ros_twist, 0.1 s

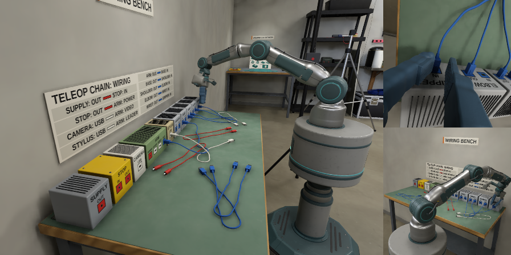R 750 -20 895, -5 27 -96, -23 93 27, 22. Base. Camera 91 1285 1239, 46 -82 -34, -87 -49 0

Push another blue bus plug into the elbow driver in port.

twist: {linear: {x: -0.159, y: 0.194, z: 0.067}, angular: {x: 0.00, y: -0.02, z: -0.54}}
gripper: {position: 0.025}
cmd_vel: {linear: {x: 0.000, y: 0.000}, angular: {z: 0.00}}
